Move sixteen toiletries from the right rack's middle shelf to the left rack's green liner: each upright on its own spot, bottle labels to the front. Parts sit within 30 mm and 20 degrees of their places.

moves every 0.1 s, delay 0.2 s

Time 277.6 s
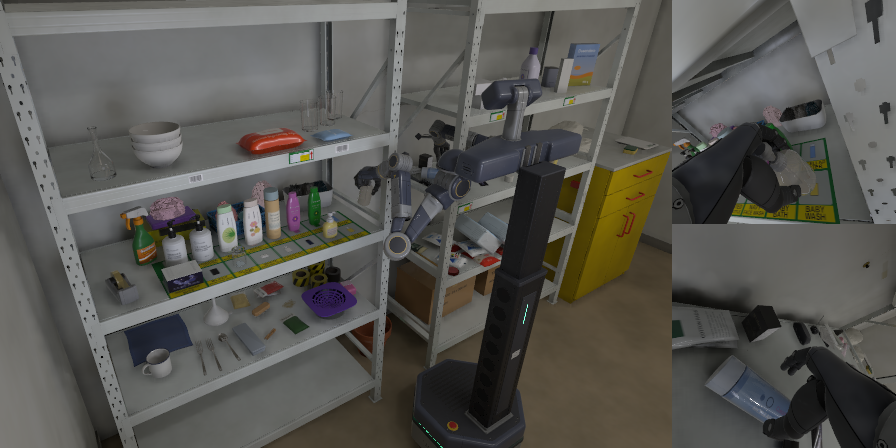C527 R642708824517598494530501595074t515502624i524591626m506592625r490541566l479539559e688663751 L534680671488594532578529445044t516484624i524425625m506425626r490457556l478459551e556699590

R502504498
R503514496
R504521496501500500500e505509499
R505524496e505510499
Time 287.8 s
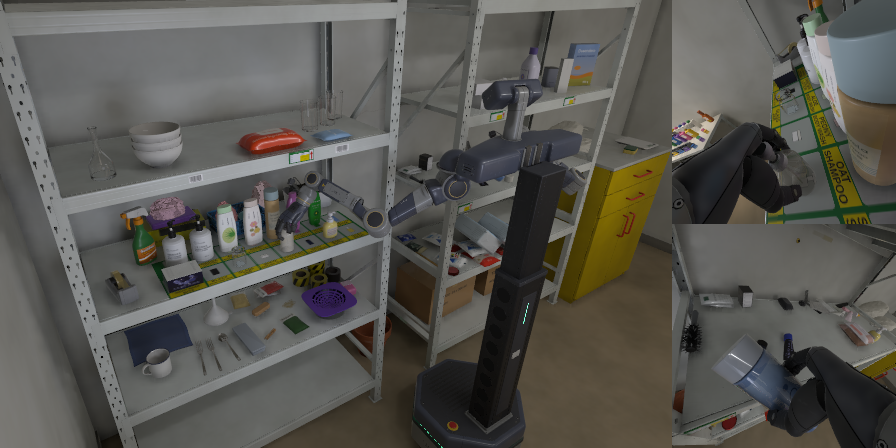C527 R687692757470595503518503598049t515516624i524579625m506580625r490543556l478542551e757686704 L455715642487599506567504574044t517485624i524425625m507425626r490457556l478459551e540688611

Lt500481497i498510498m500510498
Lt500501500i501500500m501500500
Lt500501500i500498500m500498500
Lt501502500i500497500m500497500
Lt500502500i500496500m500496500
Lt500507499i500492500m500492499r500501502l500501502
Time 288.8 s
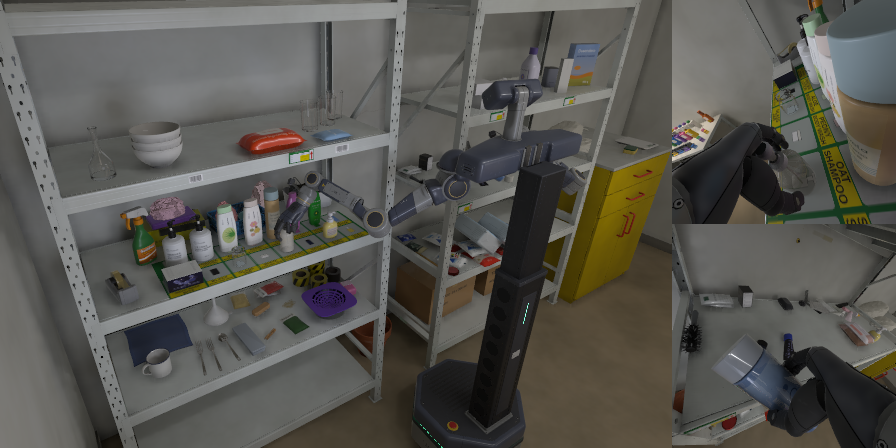C527 R687691757470595503518503598049t515516624i524579625m506580625r490543556l478542551e757686704 L455715642487599506567504574068t516496624i524412625m507412625r490459559l478460553e540688611

L503498496t500499500m499500500r500500502l500500503
L508497493r500500502
L513493489r500500502l500500502
L517487486r500500502
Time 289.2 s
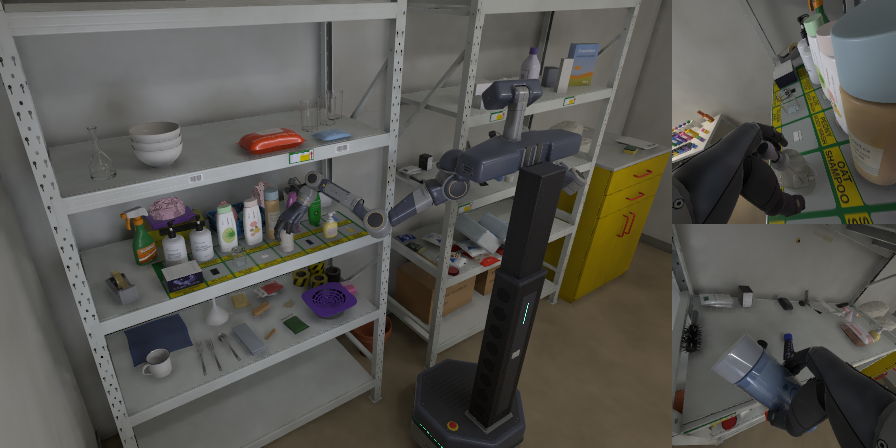C527 R687692757470596503518503598049t515516624i524579625m506580625r490543556l478542551e757686704 L456714641487599506568504574073t515497624i524410625m506409626r490460563l478461558e540688611

L520486485502503500500r500500502
L523489487504506500500
L528492491506509500500
L534497496508513499500e522519478
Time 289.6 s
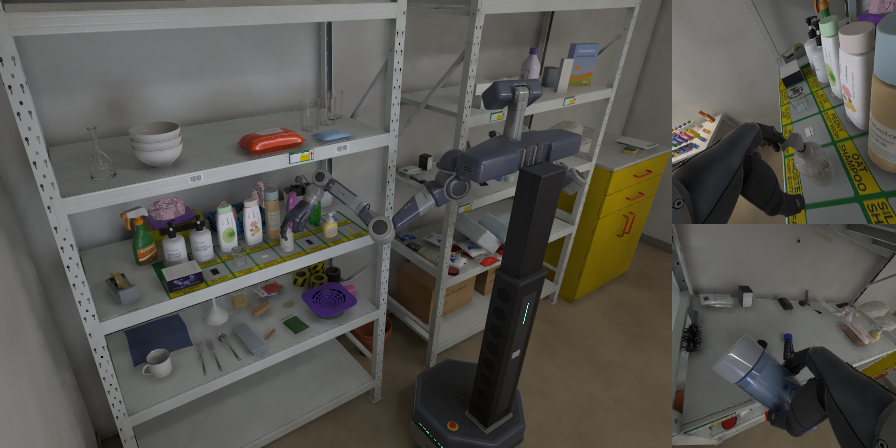C527 R687691757470596503518503598049t515516624i524579625m506580625r490543556l478542551e757686704 L463710635487599509570503572072t515497624i524410625m506409626r490460565l478461559e543691605

L538500501509515499500e526522480
L540501505510515499500e528523486
L540500509511515499500e527522491
L538498512511515499500e525520495
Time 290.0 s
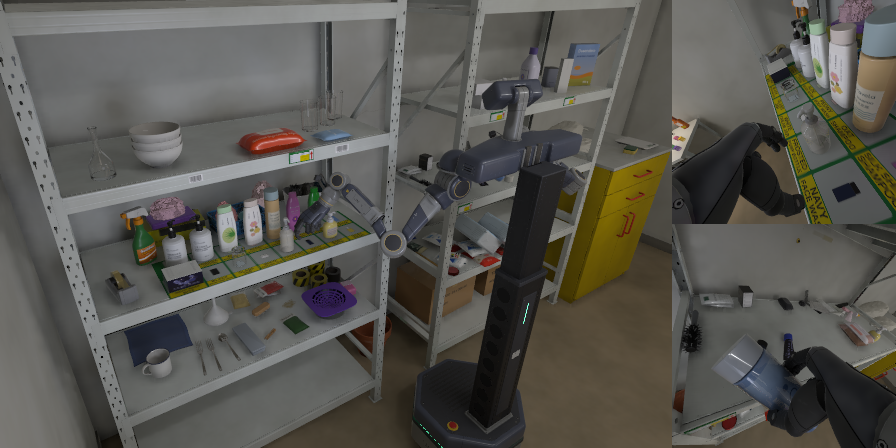C527 R687691757470596503518503598049t515516624i524579625m506580625r490543556l478542551e757686704 L479709635490597523583495556072t515497624i524410625m506410626r490460566l478461559e553700595

L537495516511514499500e521516499
L536491519511514499500e516512501
L535487521511515499500e511509502
L533483523512515499500e507507503
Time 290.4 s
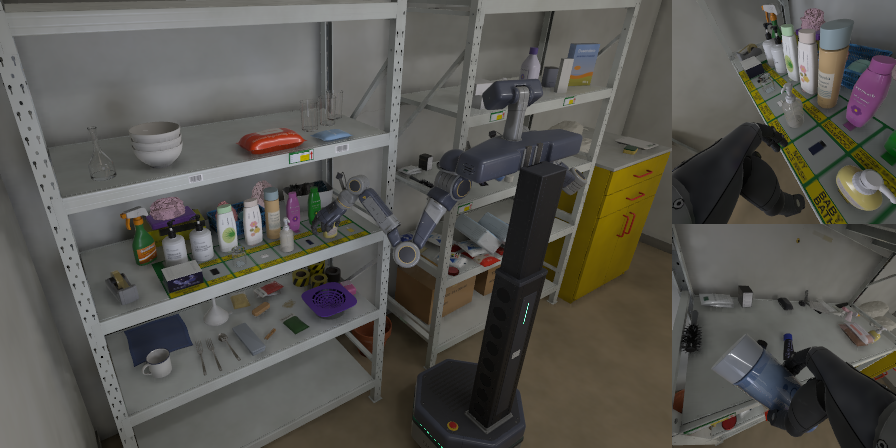C527 R687691757470596503518503598049t515516624i524579625m506580625r490543556l478542551e757686704 L496707642498592540593487535072t515497624i524410625m506410626r490460566l478461559e565709593

L532480525511515500500e503504504
L532478525511515500500e501503505
L531478525511515501500e500502505
L528478524510515503500
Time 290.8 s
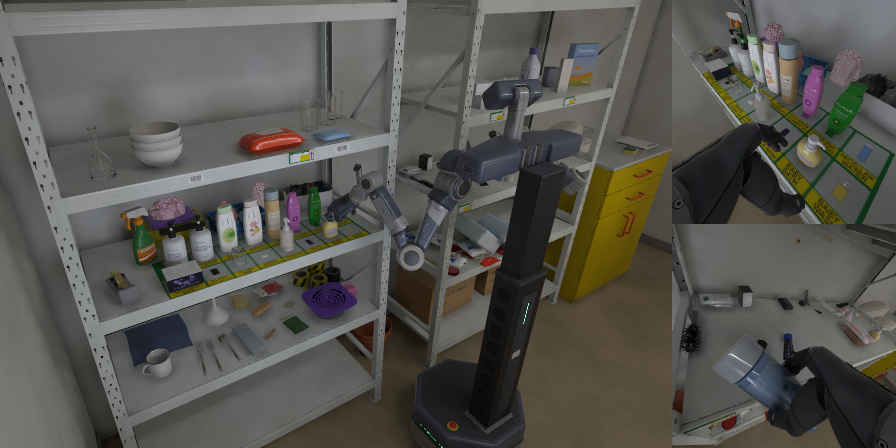C527 R687691757470596503518503598049t515516624i524579625m506580625r490543556l478542551e757686704 L511699654509584554598483511072t515497624i524410625m506410626r490460566l478461559e568712594

L525480520508515505500
L523482516507515506500
L522483514507515506500
L522483514507516505500
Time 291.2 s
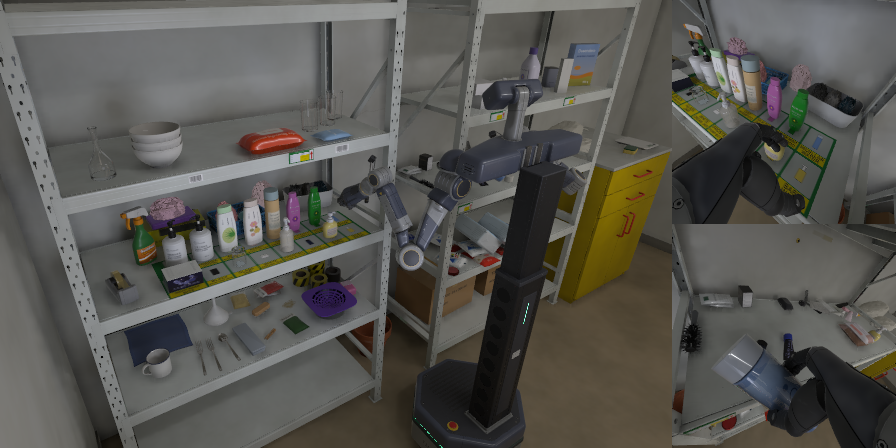C527 R687692757470595503518503598049t515516624i524579625m506580625r490543556l478542551e757686704 L524689664518577561598489486072t515497624i524410625m506410626r490460566l478461559e568713596

L520484513507514504500
L518486511506511502500e497498500
L512490507504507501500
L505495502
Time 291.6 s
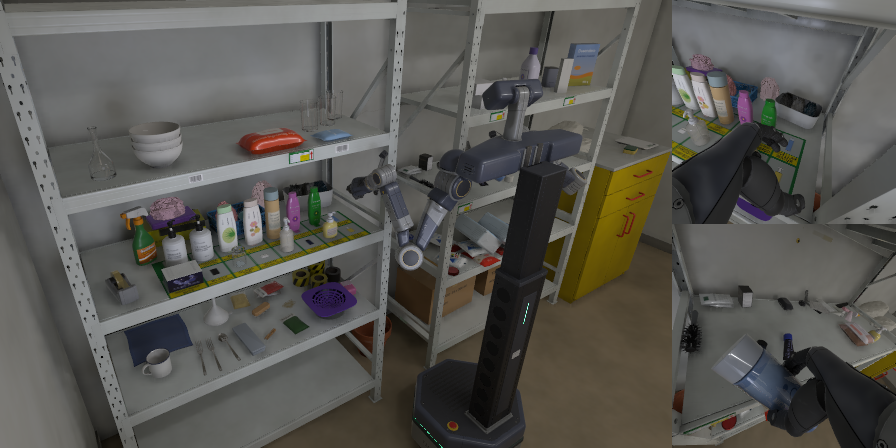C527 R687692757470595503518503598049t515516624i524579625m506580625r490543556l478542551e757686704 L533682671526572564593498464072t515497624i524410625m506410626r490460566l478461559e568714598

hold
hold
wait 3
L499500498
hold
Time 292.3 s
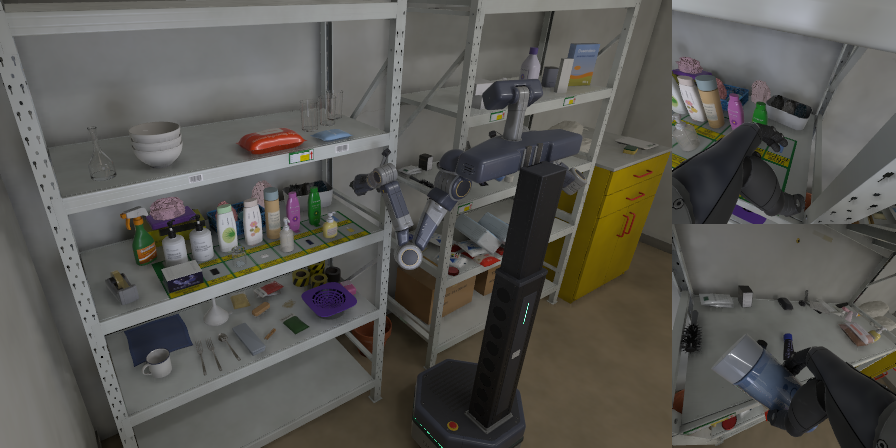C527 R687692757470595503518503598049t515516624i524579625m506580625r490543556l478542551e757686704 L536680672528571565592500460072t515497624i524410625m506410626r490460566l478461559e567713598

hold
hold
B497503500
B489511501
B478522501
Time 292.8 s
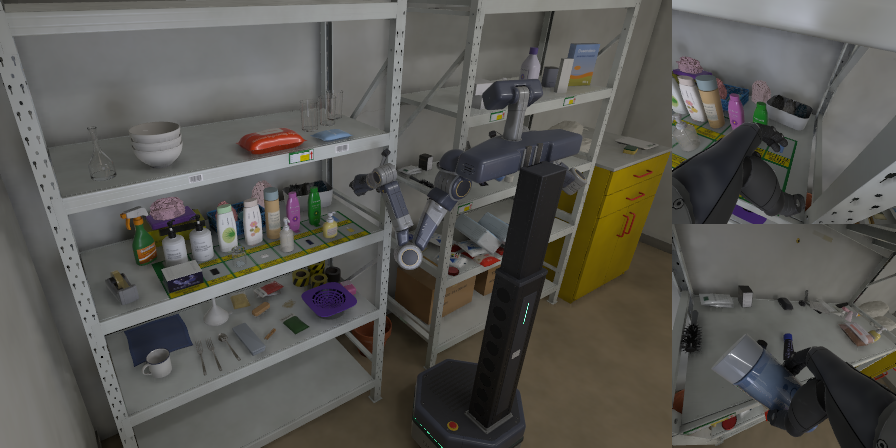C527 R687692757470595503518503598049t515516624i524579625m506580625r490543556l478542551e757686704 L535680672528571565592500460072t515497624i524410625m506410626r490460566l478461559e567713598

B469531501
B463537502
R498496492501500500500 B460540503
R500498499 B461539502
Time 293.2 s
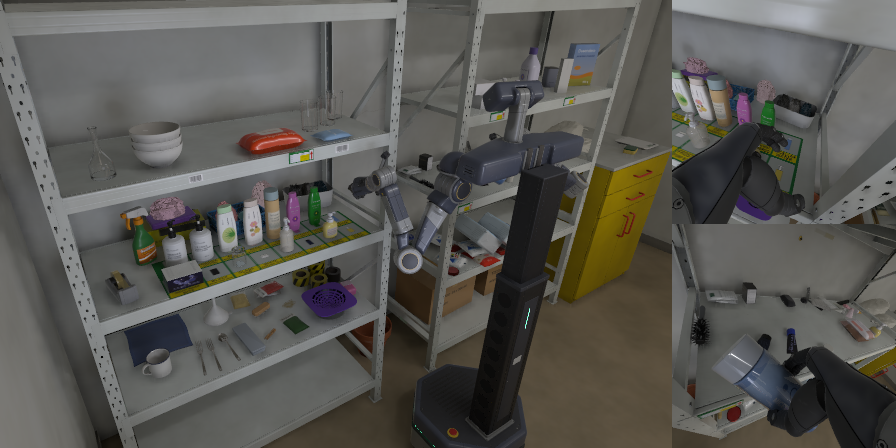C527 R685692746470595502518504598049t515516624i524579625m506580625r490543556l478542551e755686692 L533680662528571564592500460072t515497624i524410625m506410626r490460566l478461559e565713586

B466533501
B474525501
B484516501
hold
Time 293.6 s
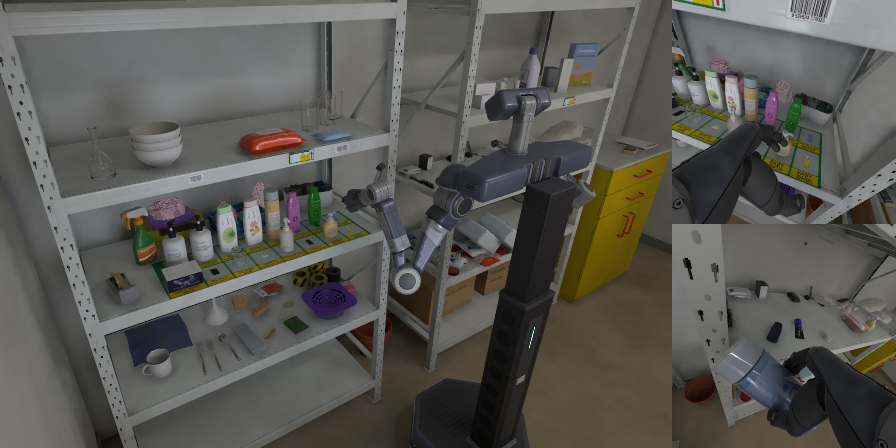C527 R678691722470595503517502598049t515516624i524579625m506580625r490543556l478542551e749687669 L527680637528570565592500461072t515497624i524410625m506410626r490460566l478461559e559713562

B500504500
B501510500
B500518500
R496496493 B499525500
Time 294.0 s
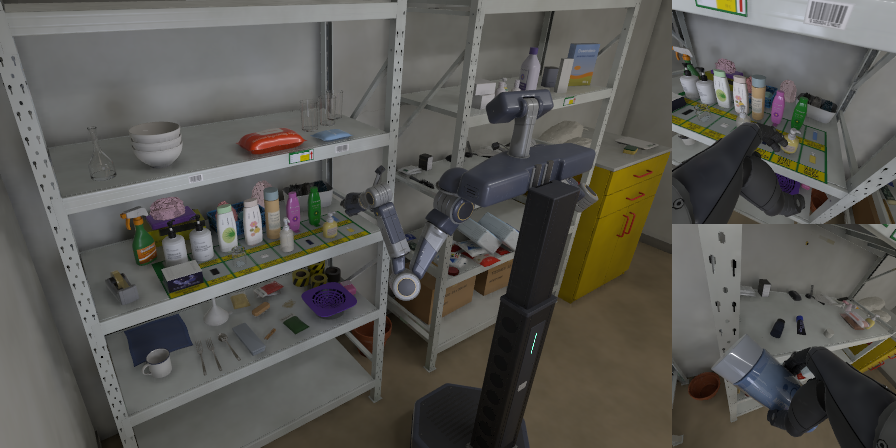C527 R677691715470595503517503598049t515516624i524579625m506580625r490543556l478542551e747687663 L526680629528571565592500461072t515497624i524410625m506410626r490460566l478461559e558713556

B499532500
B499539500
B498544500
B498548500
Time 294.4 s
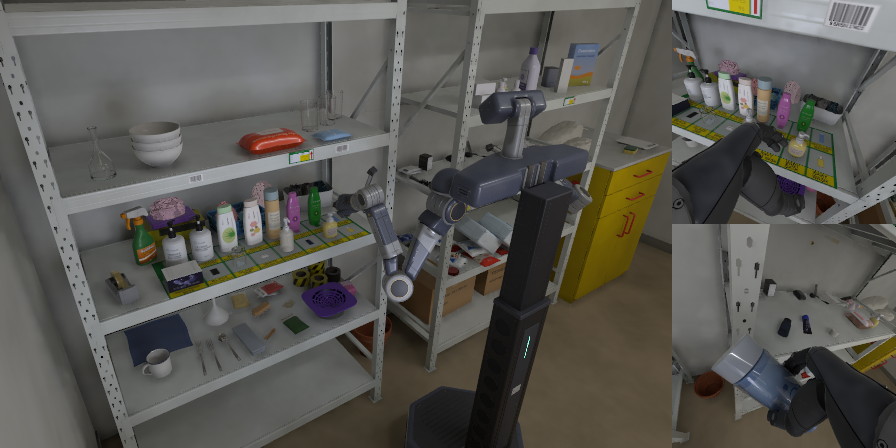C527 R668692710470595502517503599049t515516624i524579625m506580625r490543556l478542551e738686658 L517680624528571565592500461072t515497624i524410625m506410626r490460566l478461559e549713550

B499553500
B499557500
B499560500
B498562500
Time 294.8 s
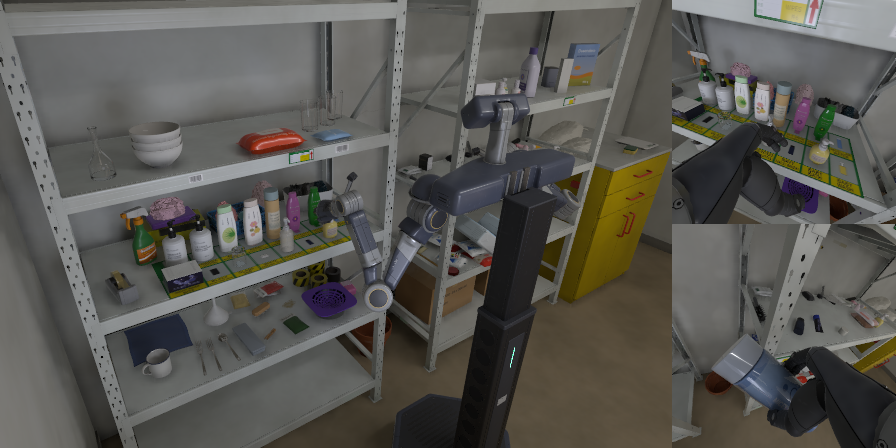C527 R653692700470595502517503599049t515516624i524579625m506580625r490543556l478542551e720687646 L502680614528571565592500461072t515497624i524410625m506410626r490460566l478461559e531713538

B498565500
B498566500
B499566500
B499565500
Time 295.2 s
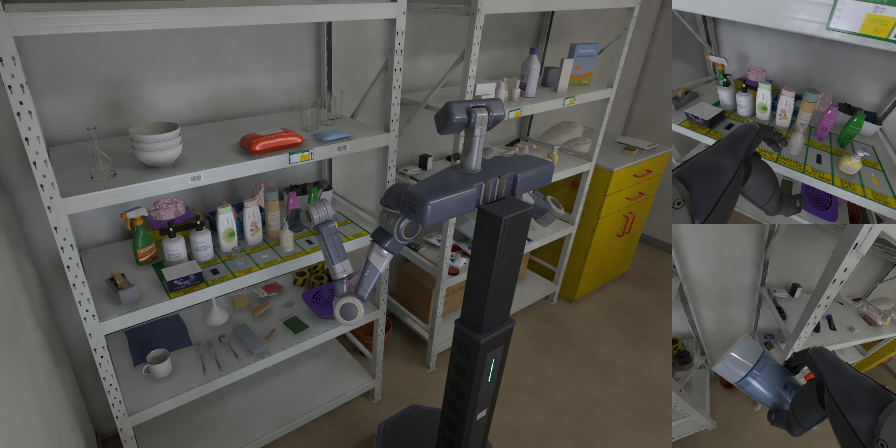C527 R627692682470595502517503599049t515516624i524579625m506580625r490543556l478542551e697687630 L476680596528571565592500461072t515497624i524410625m506410626r490460566l478461559e508713522

B498564500
B498563500
B498560500
B499556500
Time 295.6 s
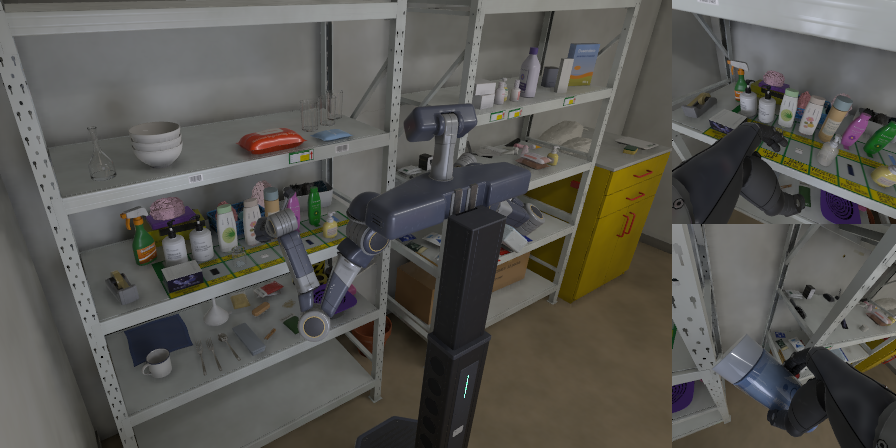C527 R602692666470595502517503599049t515516624i524579625m506580625r490543556l478542551e673687614 L451680580528571565592500461072t515497624i524410625m506410626r490460566l478461559e484713506

B499552500
Rt504547482 B499548500
B499542500
B499536500
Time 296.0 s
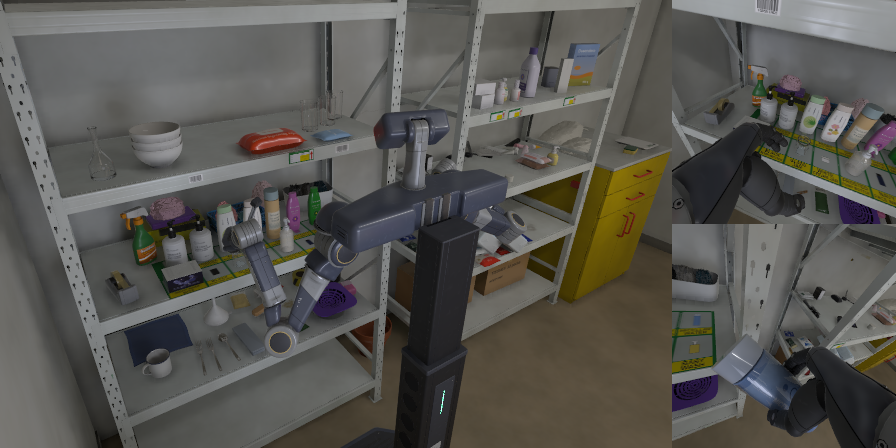C527 R581691651470595502517503599049t515516624i524579625m506580625r490543556l478542551e652687599 L429680565528571565592500461072t515497624i524410625m506410626r490460566l478461559e463713492

B499530500
B499524500
L503499500 B500517500
B500509500
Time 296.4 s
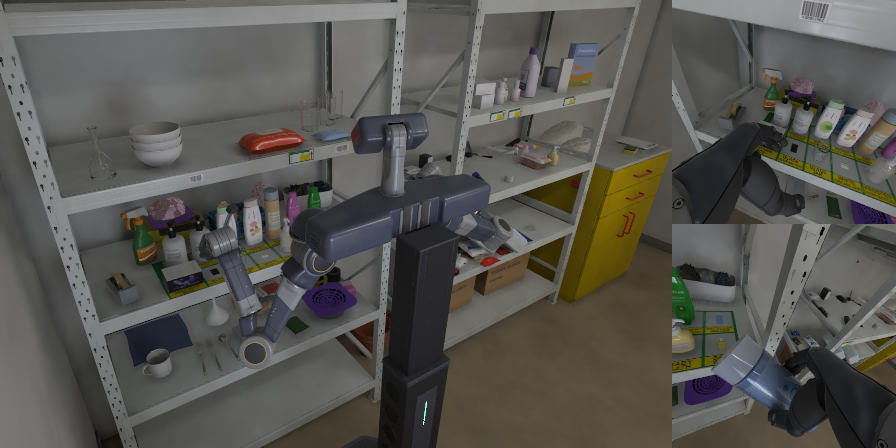C527 R566691642470595502517503599049t514516624i524579625m506580625r490543556l478542551e638687590 L415680556528571565592500461072t515497624i524410625m506410626r490460566l478461559e449713482

hold
hold
hold
hold
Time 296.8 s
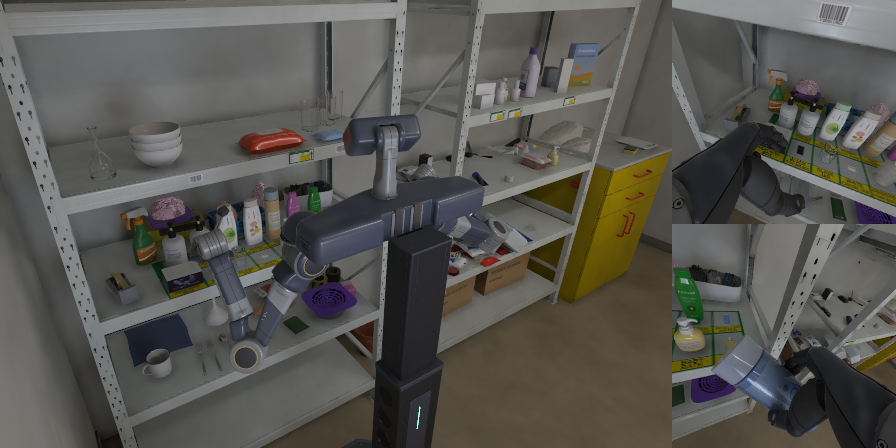C527 R562691639470595502517503599049t514516624i524579625m506580625r490543556l478542551e634687587 L411681553528571565592500461072t515497624i524410625m506410626r490460566l478461559e445713480

hold
hold
hold
hold
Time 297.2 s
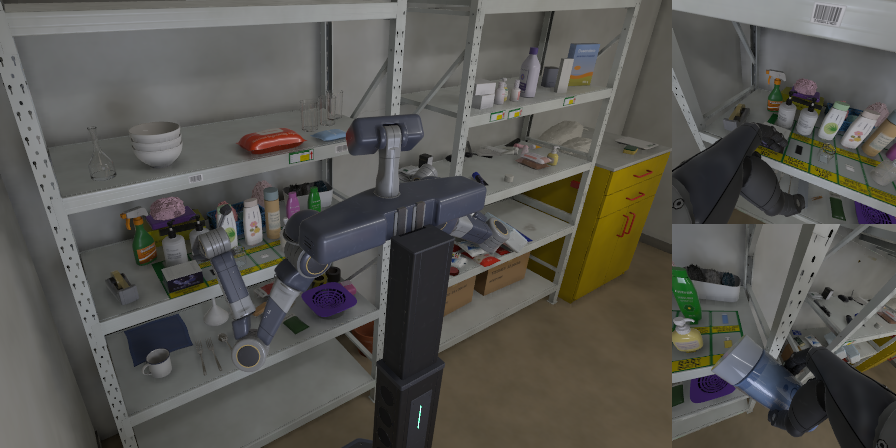C527 R564692640470595502517503599049t514516624i524579625m506580625r490543556l478542551e634687587 L413680554528571565592500461072t515497624i524410625m506410626r490460566l478461559e445713480

hold
R493499505501501501500
R483499512502502503500
R474499518503502506500
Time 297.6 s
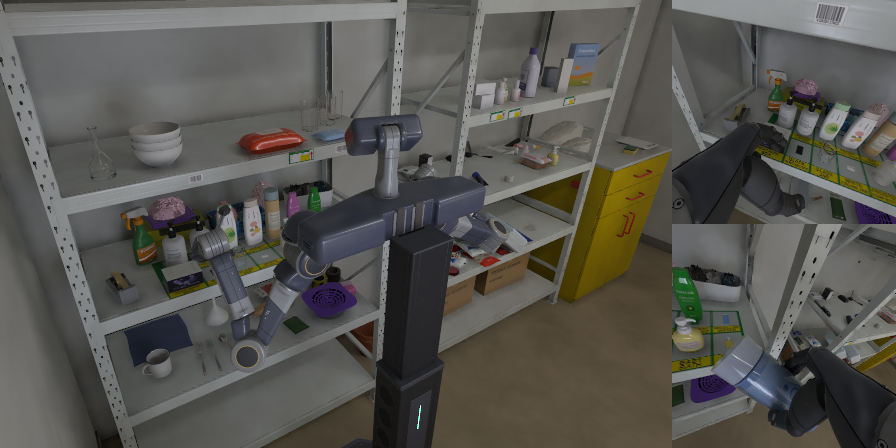C527 R563692640470595502517503599049t514516624i524579625m506580625r490543556l478542551e634687587 L412680554528571565592500461072t515497624i524410625m506410626r490460566l478461559e445713480

R468499522505503508500e484505523
R469499521507504511500e484512514
R473499518508503514500e485520502
R477500516509502516500t507547482e487526491
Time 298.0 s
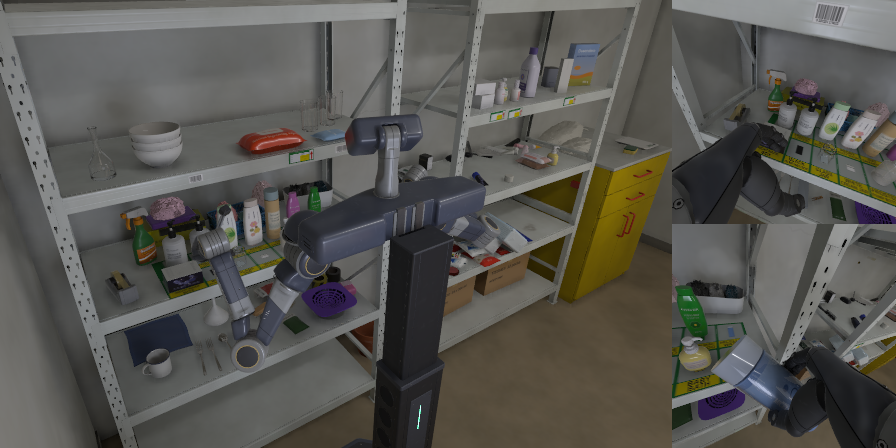C527 R552692648463592508520500598049t514516624i524579625m506580625r490543556l478542551e628688597 L412680554528571565592500461072t515497624i524410625m506410626r490460566l478461559e445713480

R480501515509501516500e487528485
R481503516508501516500e485529483
R481505519508502516500e482529482
R480508522507503516500e479529483
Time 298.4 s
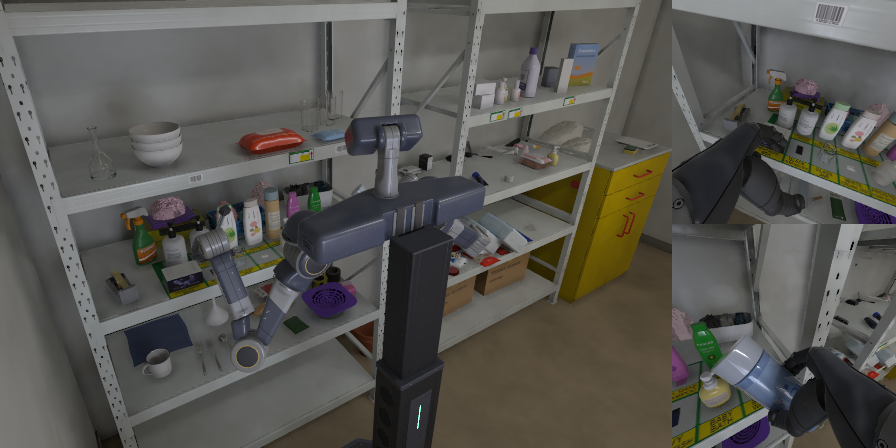C527 R541692656446582519524494597049t514516624i524579625m506580625r490543556l478542551e622698595 L412680554528571565592500461072t515497624i524410625m506410626r490460566l478461559e445713480

R479510525507504516500e475527486
R477512529506506516500e471525491
R476514532505508515500e467522498
R475514534504510514500e464518504
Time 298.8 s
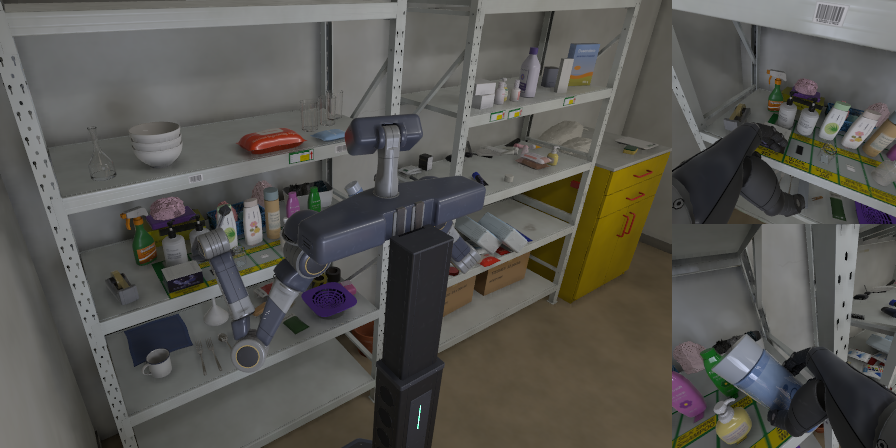C527 R530696668428562530530489595049t515516624i523579625m506580625r490543556l478542551e613710588 L412680554528571565592500461072t515497624i524410625m506410626r490460566l478461559e445713480

R475513535503512513500e462513509
R476511534502514512500e463507515
R476508533501515511500e465502519
R478506531502515510500e465498521
